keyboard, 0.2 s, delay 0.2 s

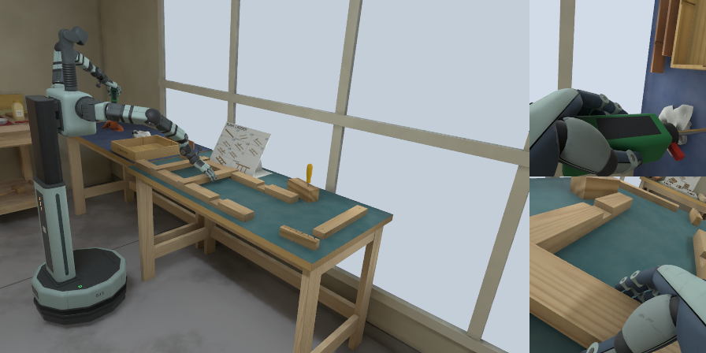R -269 725 2018, 34 87 36, 73 0 -68, 74, tips 13 -4 105, 18 83 105, 3 82 106, -11 82 102. L -1043 389 2647, -17 88 44, -90 4 -44, 36, tips 10 -21 105, 22 -68 106, 4 -70 107, -12 -93 101. Base. Camera 766, 2 33 94, 100 -7 0

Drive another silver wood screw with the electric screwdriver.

R> a1 r19 z3 L> x15
